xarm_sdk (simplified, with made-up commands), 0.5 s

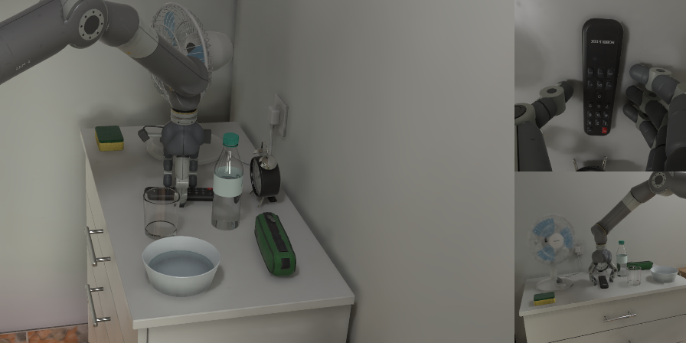R 467 -577 24, 0 0 -100, 98 -19 0, 71, tips 0 -48 176, 30 46 178, 0 46 178, -30 46 178. Camera -1303 -167 967, 85 -29 -44, -29 -96 7
arm.set_servo_cartesian([466.5, -577.4, 24.4, -179.9, -0.2, 79.2])
arm.set_gripper_position(394)
arm.move_thumb(0.0, -48.3, 175.7)
arm.move_index(30.3, 45.7, 178.0)
arm.move_middle(0.0, 45.6, 178.0)
arm.move_ring(-30.3, 46.0, 178.0)

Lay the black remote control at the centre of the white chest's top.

arm.set_servo_cartesian([466.6, -577.7, 23.2, -180.0, -0.1, 79.2])
arm.set_gripper_position(341)
arm.move_thumb(0.0, -43.3, 175.7)
arm.move_index(30.3, 40.7, 177.9)
arm.move_middle(0.0, 40.6, 178.0)
arm.move_ring(-30.3, 41.0, 178.0)
